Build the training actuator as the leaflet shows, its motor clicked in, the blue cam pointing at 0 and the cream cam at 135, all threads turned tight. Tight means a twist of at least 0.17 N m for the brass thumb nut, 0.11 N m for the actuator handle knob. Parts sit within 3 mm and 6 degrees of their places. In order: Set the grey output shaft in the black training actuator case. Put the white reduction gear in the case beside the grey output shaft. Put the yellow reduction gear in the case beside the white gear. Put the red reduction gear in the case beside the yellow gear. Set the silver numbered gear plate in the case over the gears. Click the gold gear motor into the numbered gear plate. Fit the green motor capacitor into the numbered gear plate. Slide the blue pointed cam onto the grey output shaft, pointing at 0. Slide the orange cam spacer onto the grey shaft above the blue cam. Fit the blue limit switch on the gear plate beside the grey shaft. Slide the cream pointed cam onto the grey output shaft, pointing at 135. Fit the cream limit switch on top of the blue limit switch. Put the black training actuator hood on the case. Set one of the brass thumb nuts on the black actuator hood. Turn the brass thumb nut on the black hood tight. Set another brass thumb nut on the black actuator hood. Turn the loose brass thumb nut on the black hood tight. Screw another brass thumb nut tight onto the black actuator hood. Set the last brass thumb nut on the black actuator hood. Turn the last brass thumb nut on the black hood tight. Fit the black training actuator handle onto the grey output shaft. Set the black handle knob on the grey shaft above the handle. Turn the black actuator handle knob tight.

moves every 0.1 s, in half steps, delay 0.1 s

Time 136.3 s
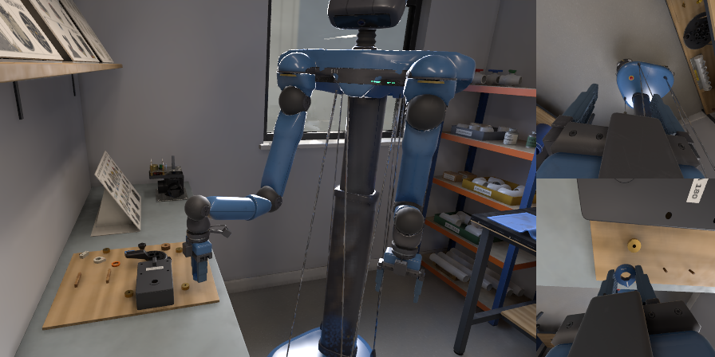C518 R447655490500600500451501587034e502612546 L598654467500600500411500545094e628615539

R430460573501530502500
R429460571500530504500
R431458570498532505500
R429458571496532509500
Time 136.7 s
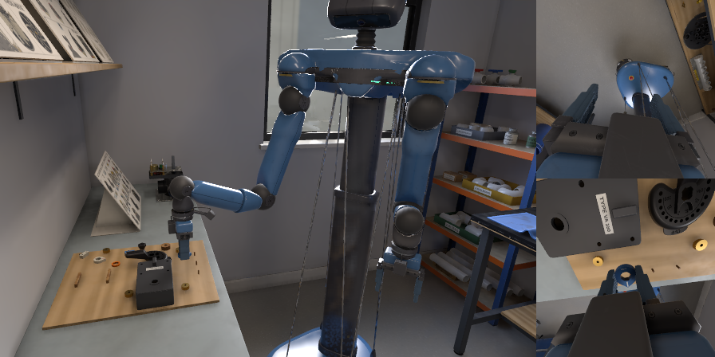C518 R432646506499600499473501596034e495611549 L598654467500600500411500545094e628615539

R427460572495530512500
R429460571494530510500
R429458571496530509500
R429458571497530508500
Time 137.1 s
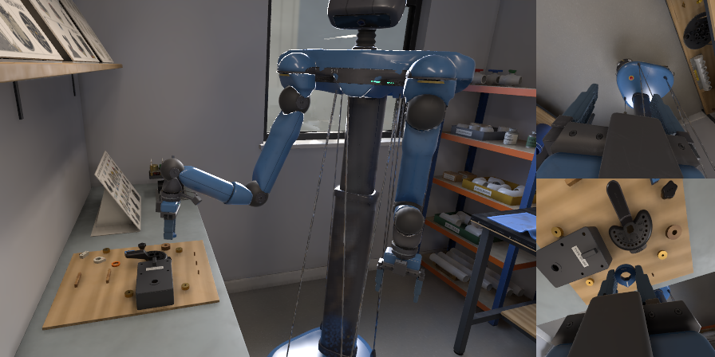C518 R416637522491599495496504600034e488609553 L598654467500600500411500545094e628615539

R429460571497530508500
R429460571497530508500
R430458573498530505500
R430458573497530504500
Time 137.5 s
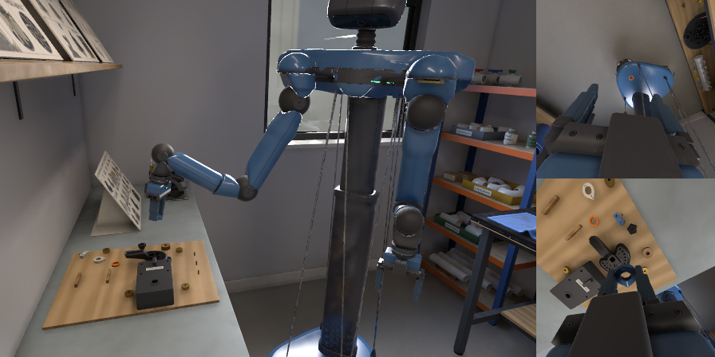C518 R400628538485599496519507598034e477604557 L598654467500600500411500545094e628615539

R430460573498532501500
R432460572500532500500
R432458572499530498500
R434458573499530494500
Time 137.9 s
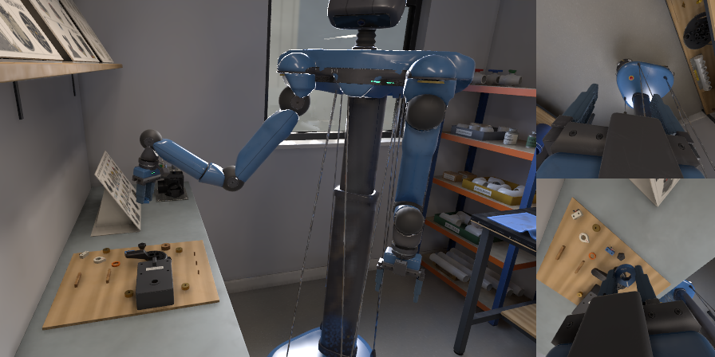C518 R385619554484599499542508590034e464595562 L598654467500600500411500545094e628615539

R436458572499530489500
R441462567498528483500
R445466563498526479500
R462474543500518482500
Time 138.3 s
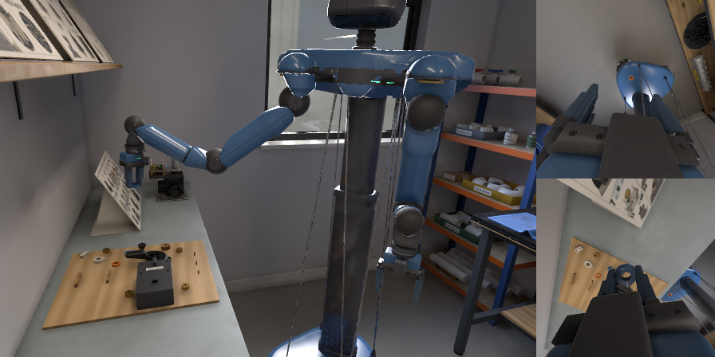C518 R371611570495600500562503578034e447576569 L598654467500600500411500545094e628615539

R487488518
R501498502
hold
hold
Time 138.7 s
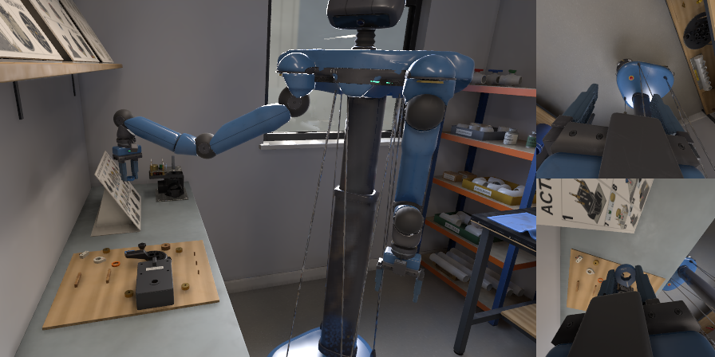C518 R367608574501600500566500575034e444571571 L598654467500600500411500545094e628615539

hold
B500499499
B500495491
B501489478
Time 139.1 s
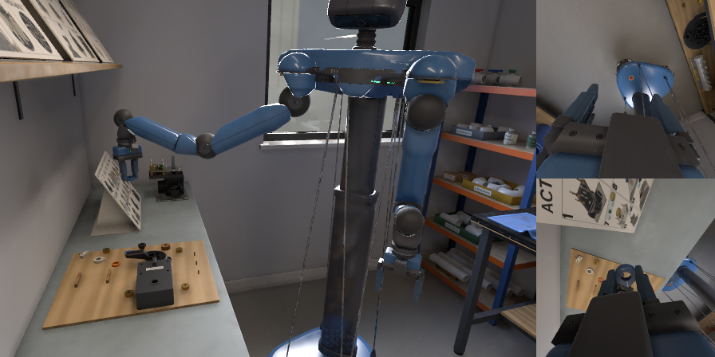C518 R367608575500600500566500575034e443571572 L598654467500600500411500546094e627615538

B501483464
B501477452
B501472442
B501468435
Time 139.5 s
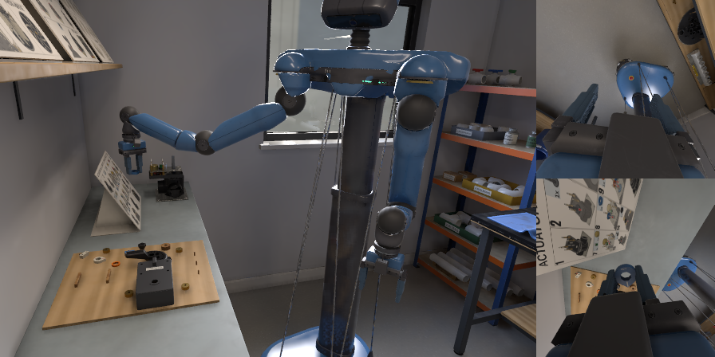C518 R364608604500600500575500566034e438571595 L579654468500600500417500556094e615615536

B500466430
B500465429
B500467430
B500469434
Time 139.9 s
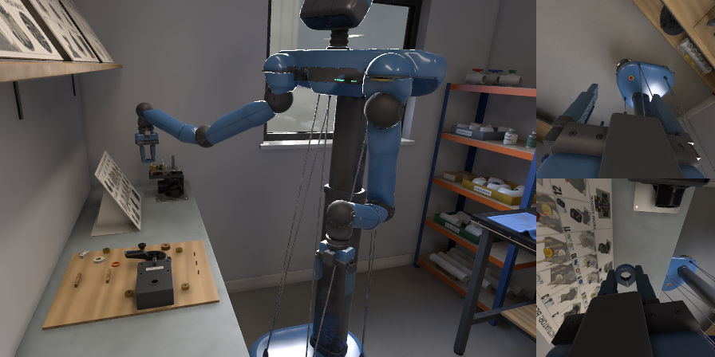C518 R364609657501600500587500548034e436571633 L545654479500600500431500573094e595615537

B500473441
B501477452
B501483464
B500489477
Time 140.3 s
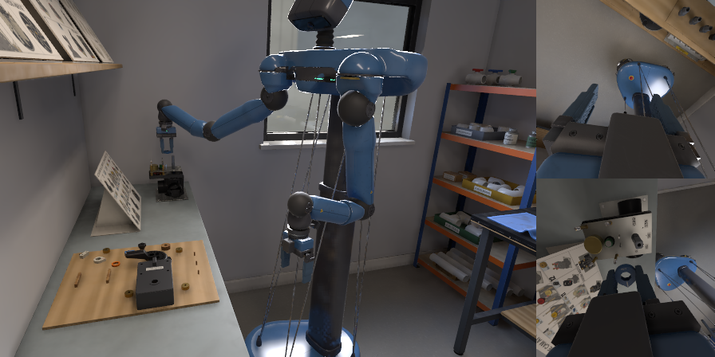C518 R373609698500600499594500533034e439571659 L522653492500600499444501583094e582615539

hold
hold
hold
hold
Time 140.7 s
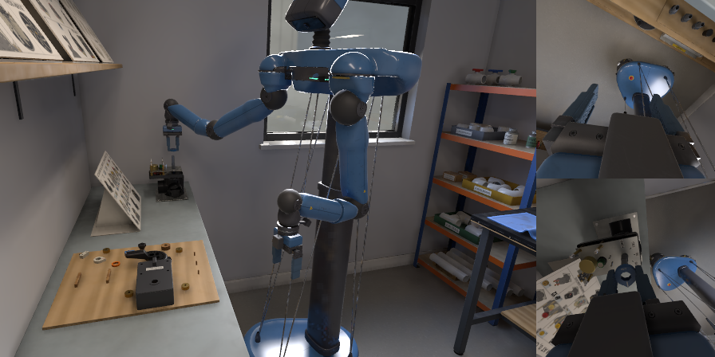C518 R376608704500600499595500531034e440571662 L519654494500600499447500585094e581615540

hold
hold
hold
hold
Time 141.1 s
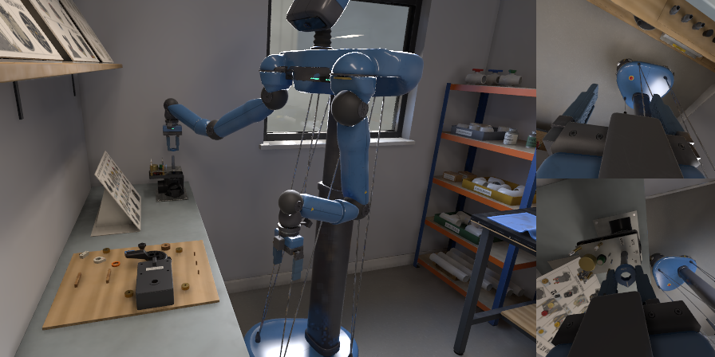C518 R376609704500600500595500531034e440571662 L519654493500600500447500585094e581615540

hold
hold
R500512496
R499524494
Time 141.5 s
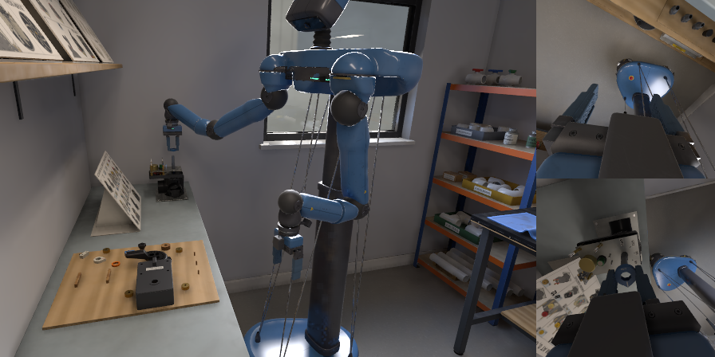C518 R376608704500600500595500530034e440572661 L519654493500600500447500585094e581615540

R497524495
R498516496
hold
R502500499
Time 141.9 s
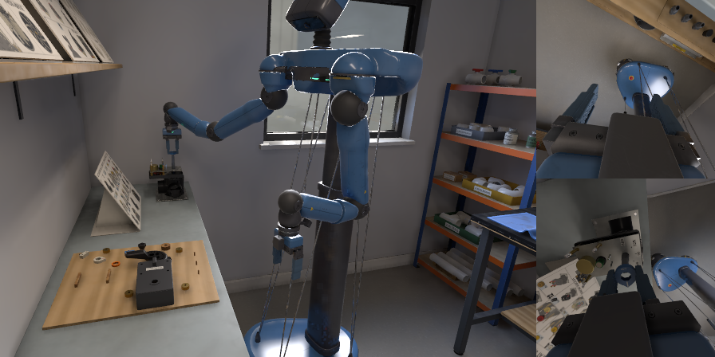C518 R376613703501600499595500530034e441573660 L519654494500600500447500585094e581615540

hold
hold
R500500500
hold
hold
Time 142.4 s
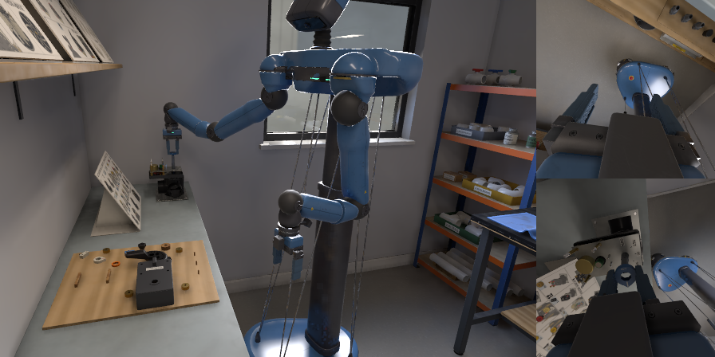C518 R376613703500600500595500531034e441573660 L519654493500600500447500585094e581615540

R500504500
R498508501
R498512501
R500512500
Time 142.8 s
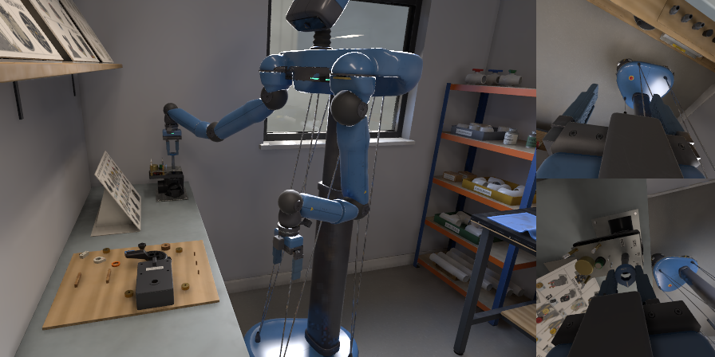C518 R375615703500600500595500531034e441573660 L519654493500600500447500585094e581615540

hold
hold
hold
R500518500
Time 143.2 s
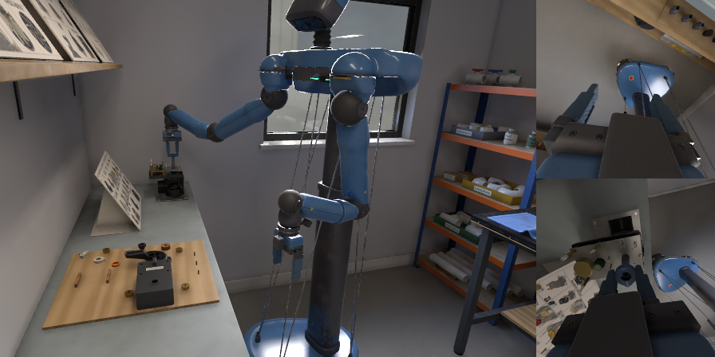C518 R375616703500600500595500530034e441574660 L519654493500600500447500585094e581615540

R500538500
R500546500
R500544500
R500544500
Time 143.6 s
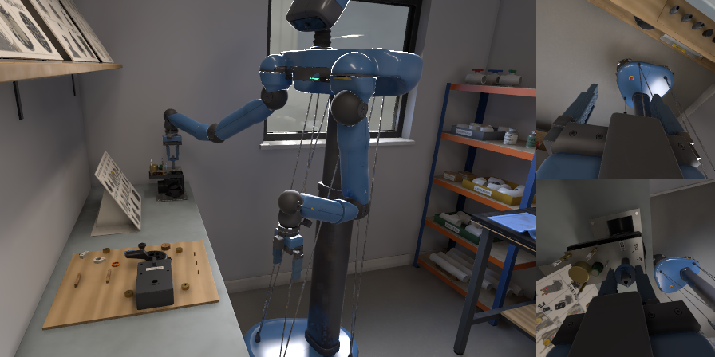C518 R375624703501600499595500531034e442575660 L519654493500600500447500585094e581615540

R500540500
R502534499
R502526499
hold
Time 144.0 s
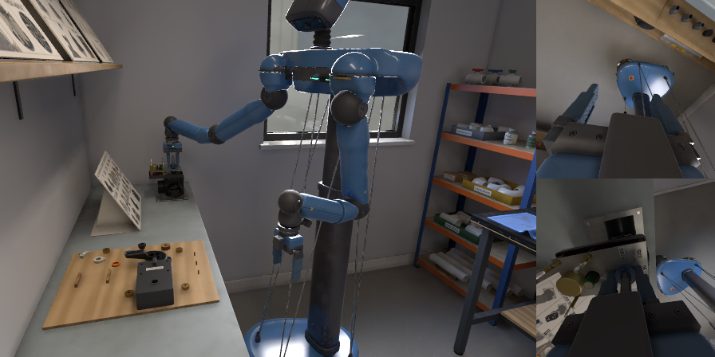C518 R375632703500600500595500530034e442576659 L519654493500600500447500585094e581615540

R500504500
hold
hold
R500500500500500500510
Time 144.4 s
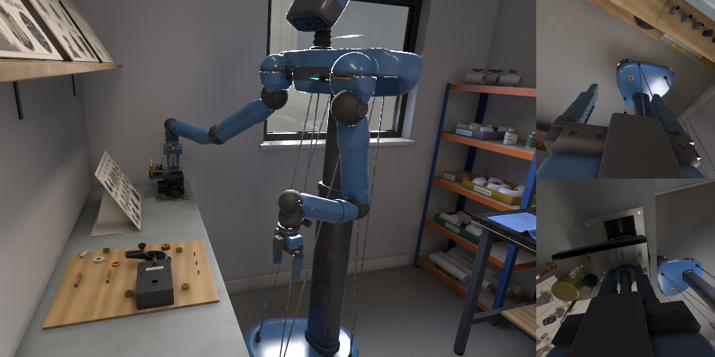C518 R375633703500600500595500530034e442576659 L519654493500600500447500585094e581615540

R500500500500500500509
hold
hold
hold
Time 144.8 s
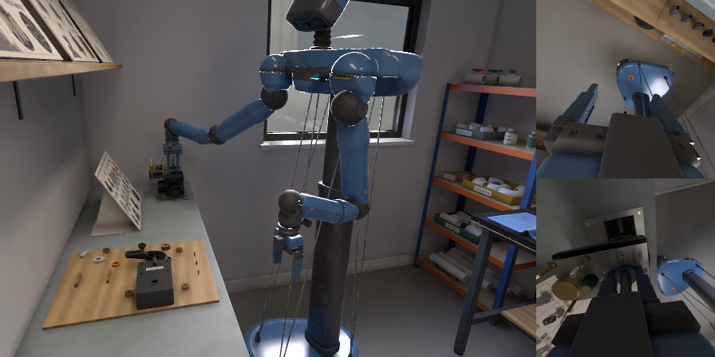C518 R375633703500600500595500531044e442576659 L519654493500600500447500585094e581615540

hold
hold
hold
R500486500
R503468496
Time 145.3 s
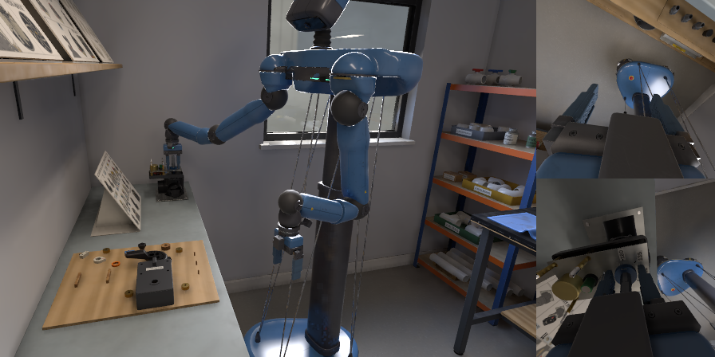C518 R375632703500600500595500530043e442577659 L519654493500600500447500585094e581615540

R510444481
R522432459501498502500
R530458441505498509500
R537494429507498514500
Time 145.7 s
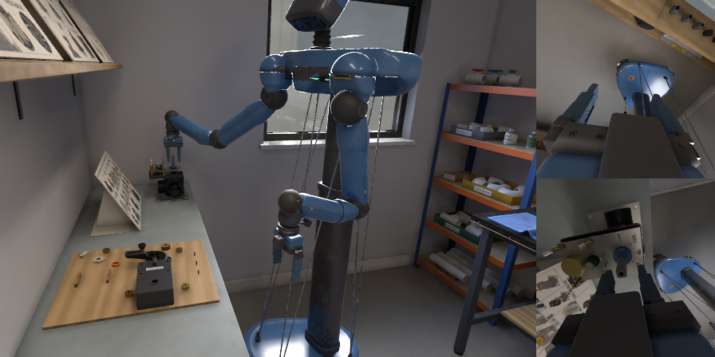C518 R379621695497600502595503531043e447585654 L519654494500600500447500585094e581615540

R543514419509498518500
R547520412509498518500
R549522409506498515500
R550522406502498512500
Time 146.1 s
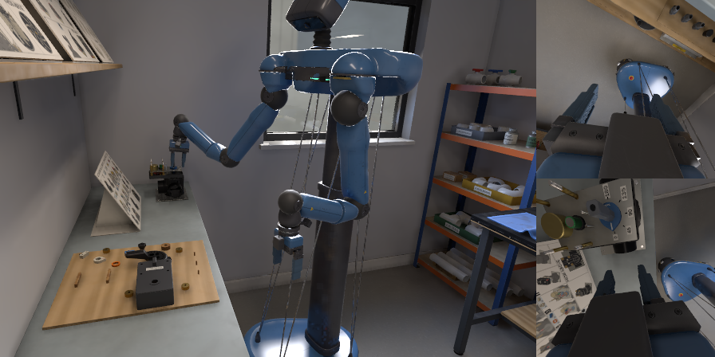C518 R389625676484598508593513533043e462603640 L519654493500600500447500585094e581615540

R546524403500498509500
R543524401498498505500
R534526396496498502500
R524528395495498498500
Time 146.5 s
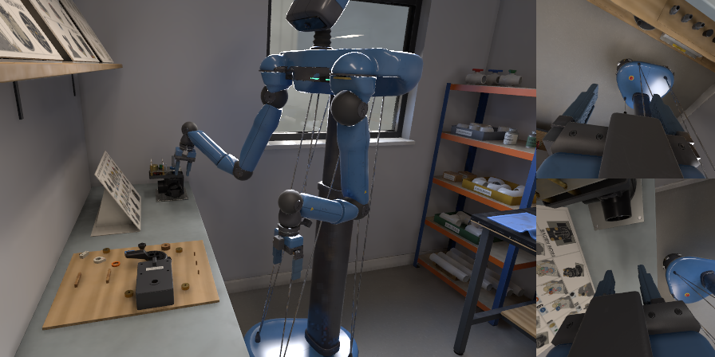C518 R398630654479597507592518534043e477612628 L519654493500600500447500585094e581615540

R515528395494498497500
R507528393493498495500
R501528394491496491500
R494530395492496489500
